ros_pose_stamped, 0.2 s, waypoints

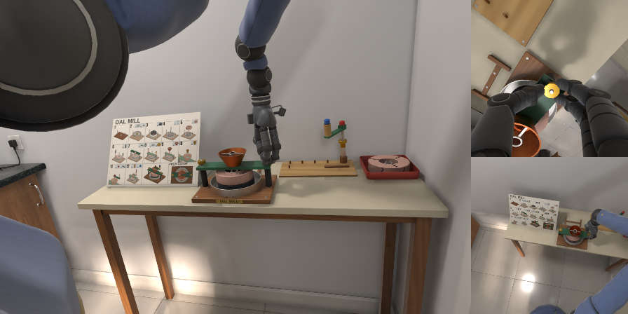R 475 -768 123, 0 1 -100, -98 22 0, 16, tips 0 -19 175, 15 20 178, -15 19 177. Base. Camera -239 -252 428, 83 -46 -32, -52 -85 -12
pose: {position: {x: 0.4753, y: -0.7678, z: 0.1233}, orientation: {x: -0.625, y: 0.781, z: 0.003, w: 0.003}}
gripper: {position: 0.0159}
thumb: {thumb_x: 0.0000, thumb_y: -0.0189, thumb_z: 0.1754}
index: {index_x: 0.0152, index_y: 0.0203, index_z: 0.1777}
middle: {middle_x: -0.0152, middle_y: 0.0187, middle_z: 0.1769}
base: {forward: 0.0000, left: 0.0000, turn_left: 0.000}

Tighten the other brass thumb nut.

pose: {position: {x: 0.4765, y: -0.7673, z: 0.1233}, orientation: {x: -0.433, y: 0.901, z: 0.007, w: 0.002}}
gripper: {position: 0.0012}
thumb: {thumb_x: 0.0000, thumb_y: 0.0078, thumb_z: 0.1624}
index: {index_x: 0.0152, index_y: -0.0037, index_z: 0.1677}
middle: {middle_x: -0.0152, middle_y: -0.0015, middle_z: 0.1688}
base: {forward: 0.0001, left: 0.0000, turn_left: 0.001}
